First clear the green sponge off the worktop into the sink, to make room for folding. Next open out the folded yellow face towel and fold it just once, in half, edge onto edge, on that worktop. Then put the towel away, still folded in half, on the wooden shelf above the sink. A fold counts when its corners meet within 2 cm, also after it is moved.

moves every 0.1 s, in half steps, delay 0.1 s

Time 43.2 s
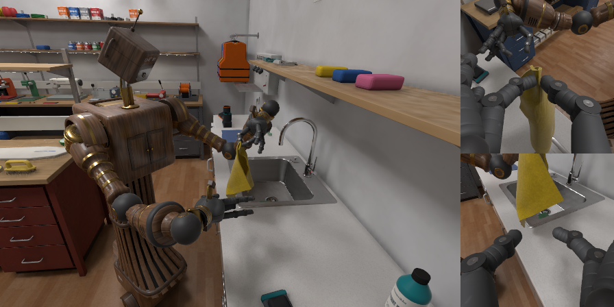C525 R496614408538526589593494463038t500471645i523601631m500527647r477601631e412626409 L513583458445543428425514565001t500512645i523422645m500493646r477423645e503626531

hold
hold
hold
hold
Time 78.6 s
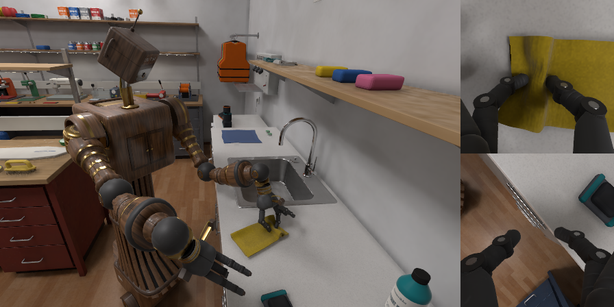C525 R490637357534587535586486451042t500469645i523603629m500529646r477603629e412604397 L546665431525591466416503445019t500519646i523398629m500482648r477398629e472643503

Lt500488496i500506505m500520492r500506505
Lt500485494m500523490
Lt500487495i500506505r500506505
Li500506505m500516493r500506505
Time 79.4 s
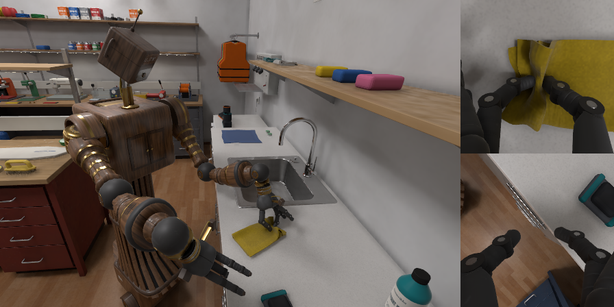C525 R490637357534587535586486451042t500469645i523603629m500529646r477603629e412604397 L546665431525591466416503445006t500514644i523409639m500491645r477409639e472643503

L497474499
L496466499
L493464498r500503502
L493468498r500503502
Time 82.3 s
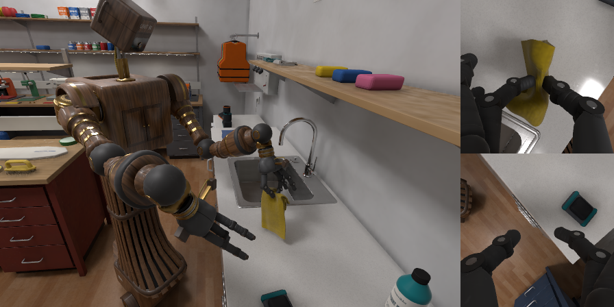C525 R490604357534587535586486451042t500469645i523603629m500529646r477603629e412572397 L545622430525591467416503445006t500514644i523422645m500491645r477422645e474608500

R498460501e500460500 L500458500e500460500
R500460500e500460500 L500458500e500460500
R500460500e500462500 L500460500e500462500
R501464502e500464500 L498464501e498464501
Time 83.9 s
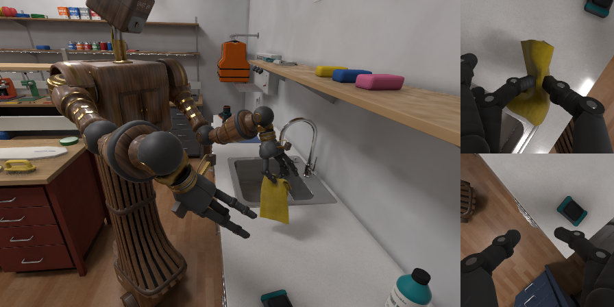C525 R490589357534587535586486451042t500469645i523603629m500529646r477603629e412556397 L545607430525591466416503445006t500514644i523422645m500491645r477422645e473592501

hold
hold
hold
hold
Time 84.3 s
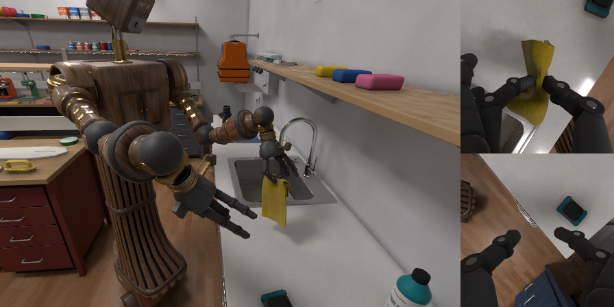C525 R490590357534587535586486451042t500469645i523603629m500529646r477603629e412556397 L545607430525591466416503445006t500514644i523422645m500491645r477422645e473592501

hold
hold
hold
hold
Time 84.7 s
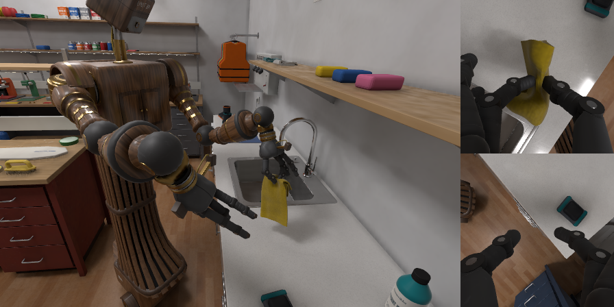C525 R490590357534587535586486451042t500469645i523603629m500529646r477603629e412556397 L545607430525591466416503445006t500514644i523422645m500491645r477422645e473592501

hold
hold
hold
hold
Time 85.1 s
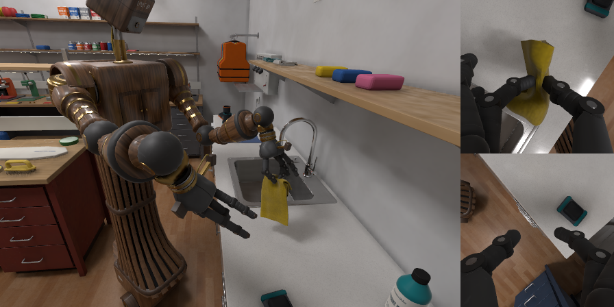C525 R490589357534587535586486451042t500469645i523603629m500529646r477603629e412556397 L545607430525591466416503445006t500514644i523422645m500491645r477422645e473592501

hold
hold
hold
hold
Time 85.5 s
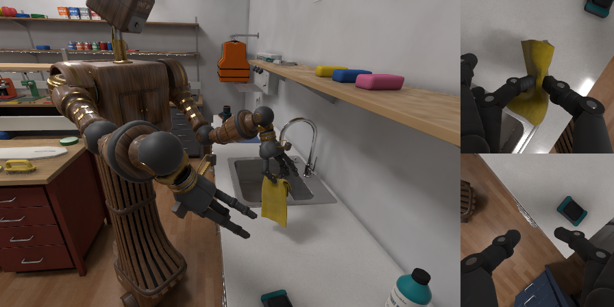C525 R490589357534587535586486451042t500469645i523603629m500529646r477603629e412556397 L545607430525591466416503445006t500514644i523422645m500491645r477422645e473592501

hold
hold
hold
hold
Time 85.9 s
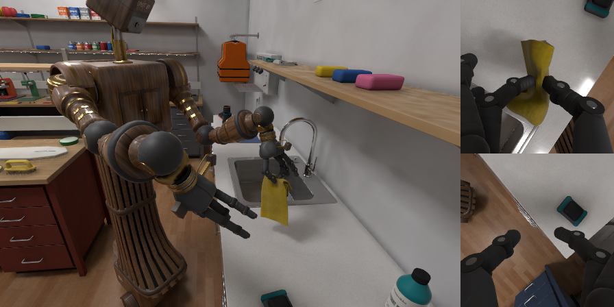C525 R490589357534587535586486451042t500469645i523603629m500529646r477603629e412556397 L545607430525591466416503445006t500514644i523422645m500491645r477422645e473592501

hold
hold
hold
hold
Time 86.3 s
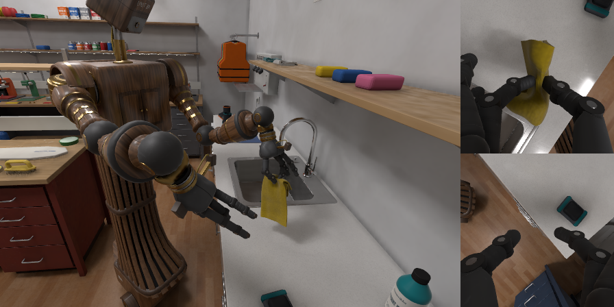C525 R490589357534587535586486451042t500469645i523603629m500529646r477603629e412556397 L545607430525591466416503445006t500514644i523422645m500491645r477422645e473592501

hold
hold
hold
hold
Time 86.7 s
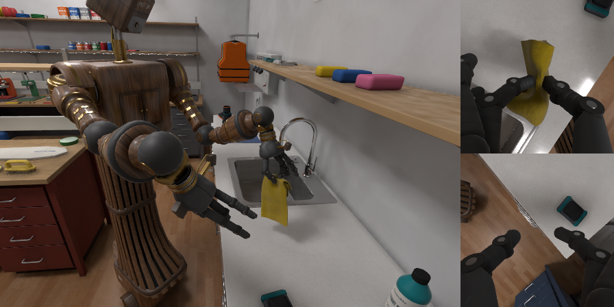C525 R490589357534587535586486451042t500469645i523603629m500529646r477603629e412556397 L545607430525591466416503445006t500514644i523422645m500491645r477422645e473592501

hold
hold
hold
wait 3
L493478511495498497500
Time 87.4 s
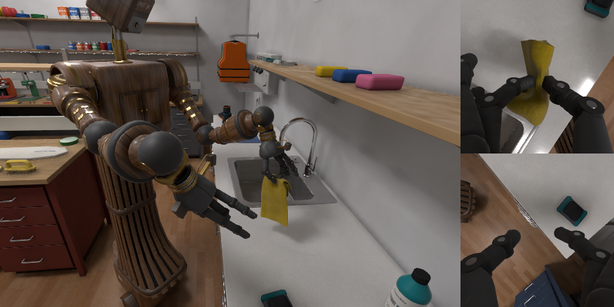C525 R490589357534587535586486451042t500469645i523603629m500529646r477603629e412556397 L545607430525591466416503445006t500514644i523422645m500491645r477422645e473592501

L487454523490496495500
L480430536487494492500
L473414545484492491500
L470404548479490488500
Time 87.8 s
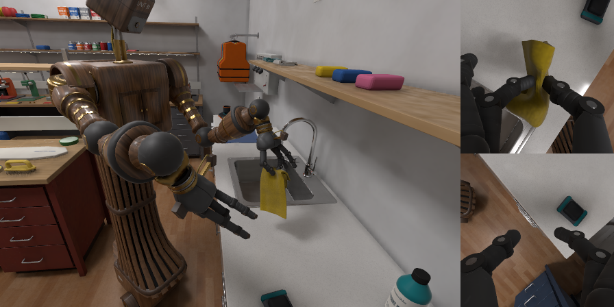C525 R490590357534587535586486451042t500469645i523603629m500529646r477603629e412556397 L542595436531587460419502442006t500514644i523422645m500491645r477422645e471597503

L472400549479488486500
L476398548479486486500
L478396547478484484500
L482392546479480482500
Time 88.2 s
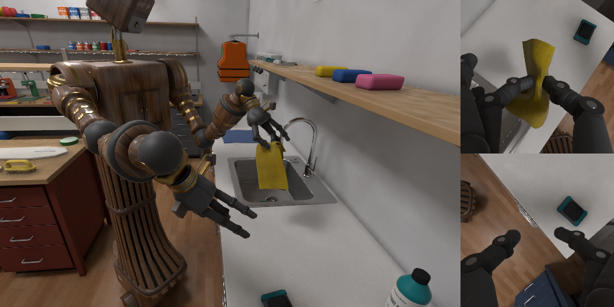C525 R490589357534587535586486451042t500469645i523603629m500529646r477603629e412556397 L537576445542577451424501435006t500514644i523422645m500491645r477422645e470599505

L484390547479476482500
L487386544481474481500
L489384544485472482500
L490386541487468481500
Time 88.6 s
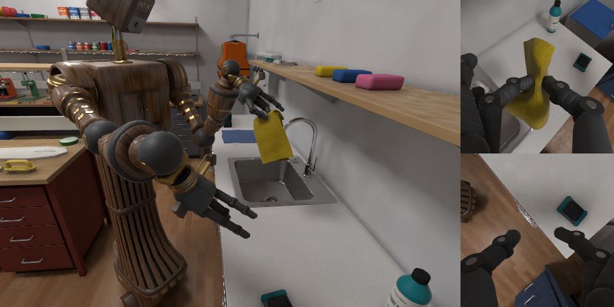C525 R490589357534587535586486451042t500469645i523603629m500529646r477603629e412556397 L533548457563559450438500421005t500514644i523422645m500490646r477422645e470592498

L492386540487468481500
L492384540491468484500m500517492
L493384542493466485500
L493386542496464487500
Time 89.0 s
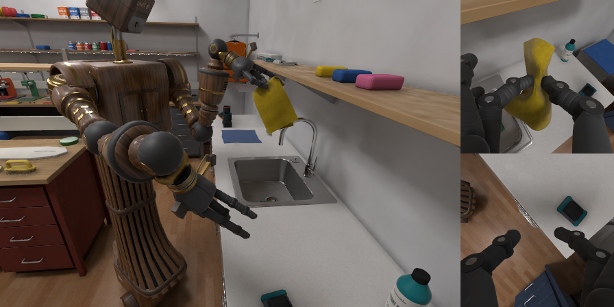C525 R490590357534587535586486451042t500469645i523603629m500529646r477603629e412556397 L532525465579547461456499410005t500513643i523422645m500490646r477422645e469581488

L495386542497464486500
L497384541498464488500
L502386544499464492500
L515394552501464491500
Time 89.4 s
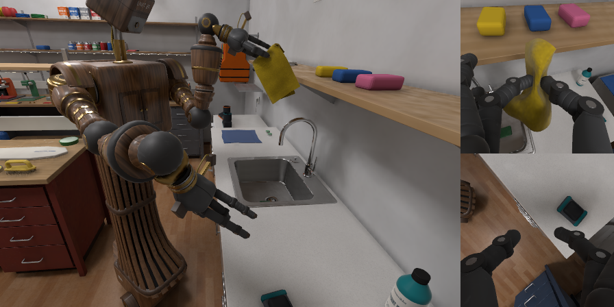C525 R490589357534587535586486451042t500469645i523603629m500529646r477603629e412556397 L531496476591538486485500401005t500512643i523422645m500489646r477422645e471556478

L532404559502468493500t500491497
L549418566501474496500
L561432570501480497500t500491497
L571442569502486499500m500519491
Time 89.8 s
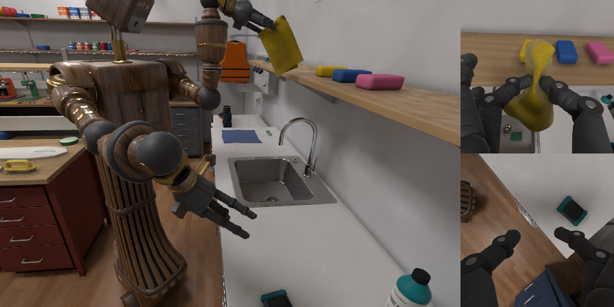C525 R490589357534587535586486451042t500469645i523603629m500529646r477603629e412556397 L538478487594535506506501400005t500512643i523422645m500489647r477422645e481543483

L576450570500490500500
L578460569499494503500t500491497
L579470566498498507500
L582484561499500509500
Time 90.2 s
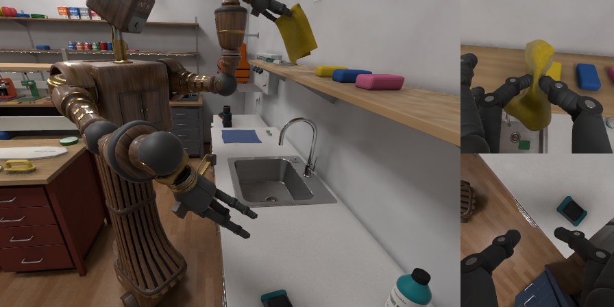C525 R490589357534587535586486451042t500469645i523603629m500529646r477603629e412556397 L557466505592537514514502401005t500511643i523422645m500488647r477422645e499529503

L585496558497502509500m500520490
L586500556497504509500
L583502554497504511500
L583504554497504511500
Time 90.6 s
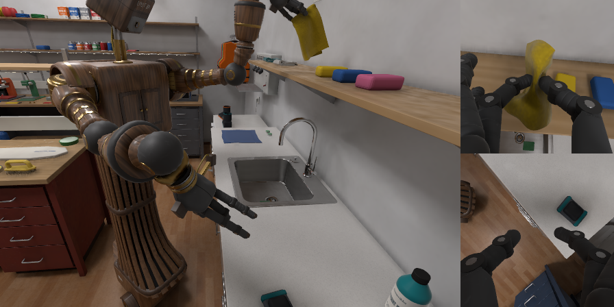C525 R490589357534587535586486451042t500469645i523603629m500529646r477603629e412556397 L576465518589545512513501401005t500511643i523422645m500488647r477422645e507522519

L580506551497504509500
L562520547497502509500
L540536539499502509500
L521548531498500507500
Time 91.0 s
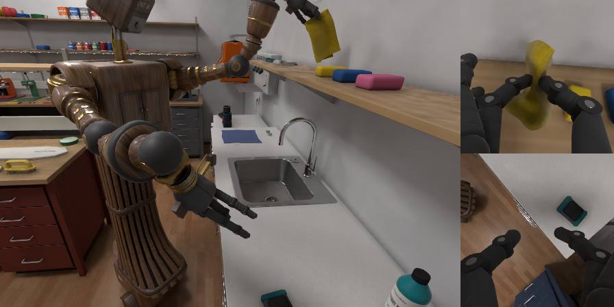C525 R490589357534587535586486451042t500469645i523603629m500529646r477603629e412556397 L590468528585552510511500401005t500511643i523422645m500488647r477422645e509517528

L508554529498500507500
L501552540500500506500
L498546558500500506500
L498542570500500506500
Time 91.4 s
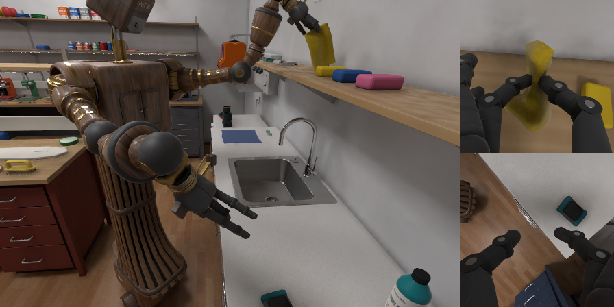C525 R490590357534587535586486451042t500469645i523603629m500529646r477603629e412556397 L593480536582557509511500401005t500511643i523422645m500488647r477422645e513526536

L500538576499500504500
L500540576499500504500
L499542572498500507500
L500544570498500507500
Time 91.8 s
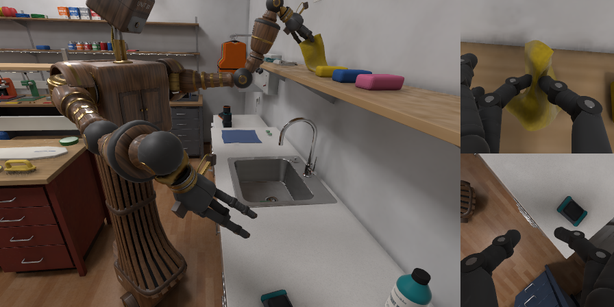C525 R490589358534587535586486451042t500469645i523603629m500529646r477603629e412556397 L593490554579560509511500401005t500511643i523422645m500488647r477422645e516536555

L502544569500500506500
L501542567501500508500
L500538563499500509500
L498534558499500509500
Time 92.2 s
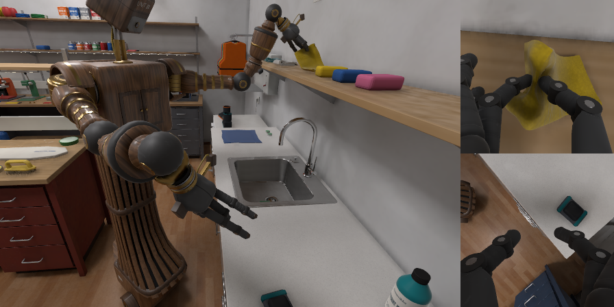C525 R490589357534587535586486451042t500469645i523603629m500529646r477603629e412556397 L594499567576564508511501401005t500511643i523422645m500488647r477422645e515540567

L499528553499500509500
L499526549499498509500
L499528540499498511500
L500532525501498510500
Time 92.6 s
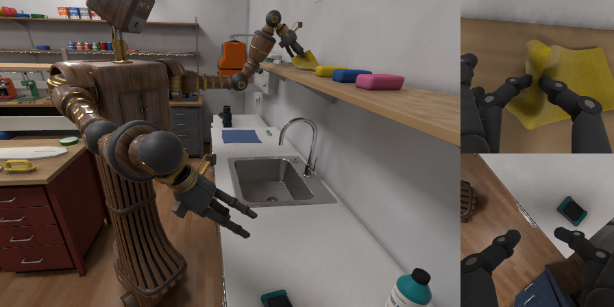C525 R490589357534587535586486451042t500469645i523603629m500529646r477603629e412556397 L594507580571570508511500401005t500511643i523422645m500488647r477422645e511542580

L503534508503496509500
L501532497503496508500
L499528492502498506500
L499516496
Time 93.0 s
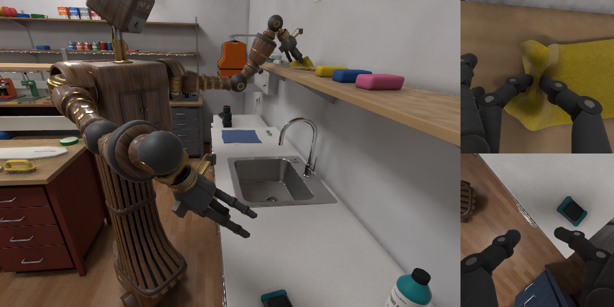C525 R490589357534587535586486451042t500469645i523603629m500529646r477603629e412556397 L594515582566574511513503401005t500511643i523422645m500488647r477422645e511545582

hold
hold
L500500500
L500502500
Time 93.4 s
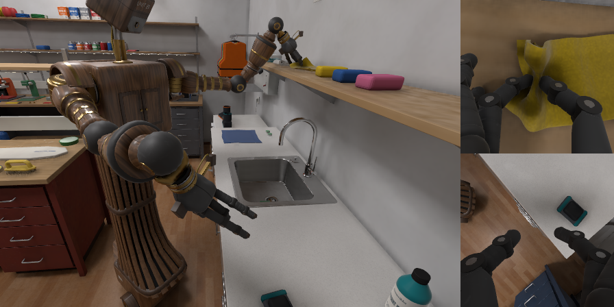C525 R490589357534587535586486451042t500469645i523603629m500529646r477603629e412556397 L594516582566574511513503401005t500511643i523422645m500488647r477422645e511545582

L500506500t500498499i500494497m500511494r500493497
L500510500t500511501i500486492m500494498r500483491
L499508503t500520502i500482489m500483500r500485492
L500506506t500521502i500483489m500481500r500487491
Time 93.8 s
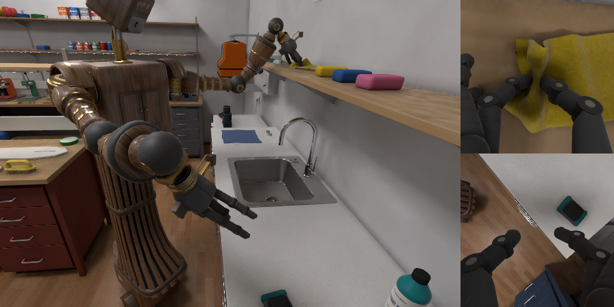C525 R490589357534587535586486451042t500469645i523603629m500529646r477603629e412556397 L594517581566574511513503401008t500513643i523417642m500487646r477415642e510546583

L501502508t500519501i500487490m500482500
L499500511t500515500i500493494m500490500
L497502511t500512500m500494500r500496497
L497502511t500504500m500500501r500493494
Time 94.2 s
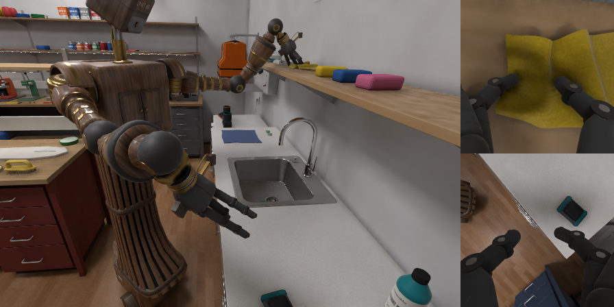C525 R490589357534587535586486451042t500469645i523603629m500529646r477603629e412556397 L593517583566574511513503401047t500533645i523400632m500468646r477405635e509546585

L497500511t500493500i500498498m500508499r500494495
L496500514t500486498i500501500m500516497r500500499
L497502516t500482497i500503503m500520495r500505504
L497502516i500505503r500506505
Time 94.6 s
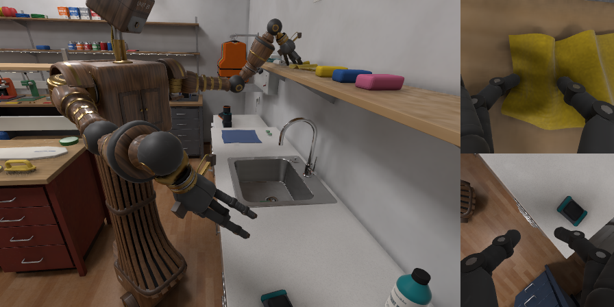C525 R490590357534587535586486451042t500469645i523603629m500529646r477603629e412556397 L593517585566574511513503401041t500532644i523403634m500474645r477400632e508546588

L497500516t500492499i500504503m500506499r500506505
L497500516t500496500i500506504m500500501r500507505
L497500511t500498501i500506504m500498502r500504503
L497500509i500501501m500498502r500501500
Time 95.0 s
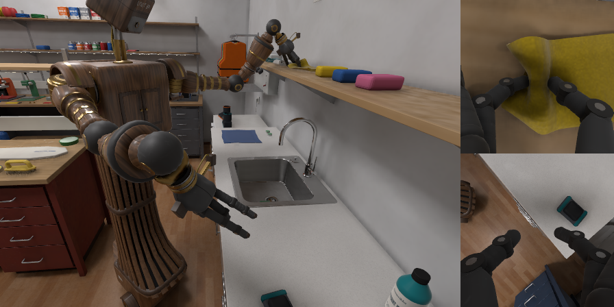C525 R490589357534587535586486451042t500469645i523603629m500529646r477603629e412556397 L592518589566574511513503401021t500522643i523410639m500483644r477409638e507546592

L498500507t500499501m500498501r500498499
L499498504i500496497r500496497
L499482504501500496500i500493495m500499501r500493495
L499466503501500491500i500493494r500493494
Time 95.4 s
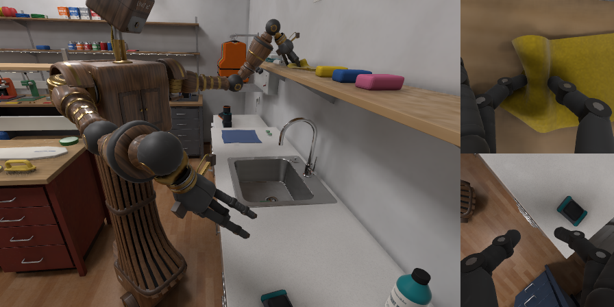C525 R490589357534587535586486451042t500469645i523603629m500529646r477603629e412556397 L592517590566574511513503401024t500522644i523409639m500480646r477408638e507545592

L495454497499502485500i500492494m500499500r500494495
L489450491499502484500i500494495
L477448482499502479500i500494495r500495496
L465448472501502477500t500509501i500493494m500492501r500492493
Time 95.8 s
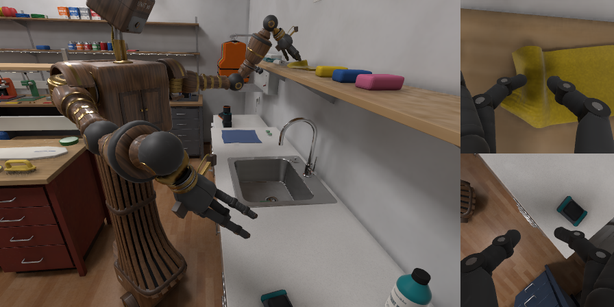C525 R490590357534587535586486451042t500469645i523603629m500529646r477603629e412556397 L591508589573568510512501401024t500521644i523404635m500479646r477404635e507543591

L453448461501504477500t500511501m500490501r500494494
L449448454499506477500i500496496
L446446451498504475500m500496500r500497497
L445446449501504477500r500498498
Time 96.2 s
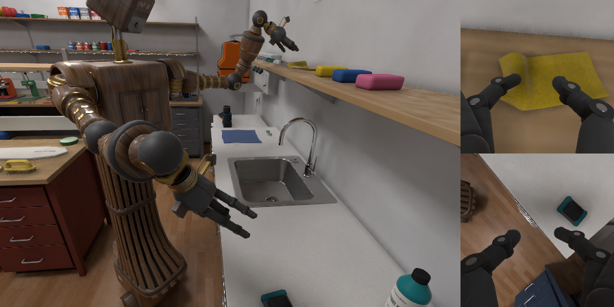C525 R490589357534587535586486451042t500469645i523603629m500529646r477603629e412556397 L580495580585552508510499400042t500530645i523398630m500470647r477401632e505544596

L448448450501506478500
L451450453500506481500
L460458463499504484500
L470470474498502488500r500497498
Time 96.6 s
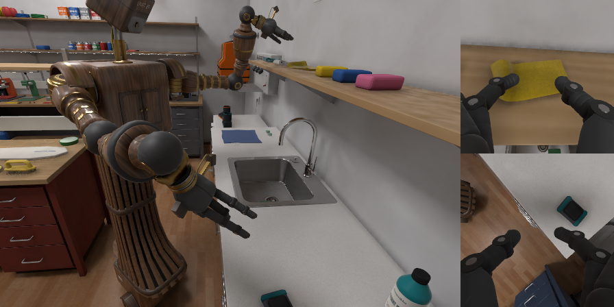C525 R490589357534587535586486451042t500469645i523603629m500529646r477603629e412556397 L570485570592538505506499400044t500532645i523397629m500470647r477401633e507544592

L485486486500502494500
L495496497r500496496
hold
hold
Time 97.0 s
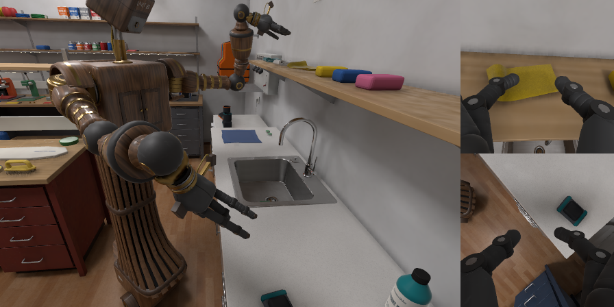C525 R490589357534587535586486451042t500469645i523603629m500529646r477603629e412556397 L566481566594533504505498400045t500532645i523397629m500470647r477399631e509544588

L518514498499500504500t500495500m500504500
L538530494499500511500m500505500
L553544489499498517500t500494500m500505500
L563554487501496521500t500494500m500505500
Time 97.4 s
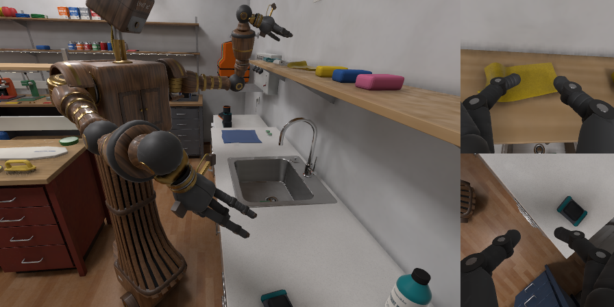C525 R490589357534587535586486451042t500469645i523603629m500529646r477603629e412556397 L570484566593537504505498400039t500529645i523397629m500472647r477397629e509545587

L568556488501496523500t500498499m500502499
L568556488499496523500t500494499i500502502m500509498r500502502
L566554489500494525500t500498499i500500501m500503499r500500501
L564552489501494527500t500494498i500503503m500508498r500503503
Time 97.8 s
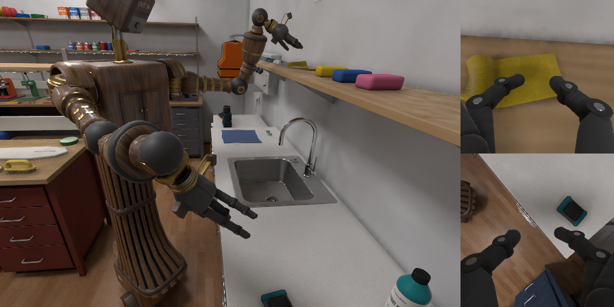C525 R490590357534587535586486451042t500469645i523603629m500529646r477603629e412556397 L587498563584555506508499400026t500523645i523398629m500479645r477398629e513547572

L560552491502494525500t500499500i500500499m500501500r500501500
L554552491502494525500t500501501m500498502r500499499
L537544492501496523500i500496496m500496502
L520534496500496519500i500496496r500497497
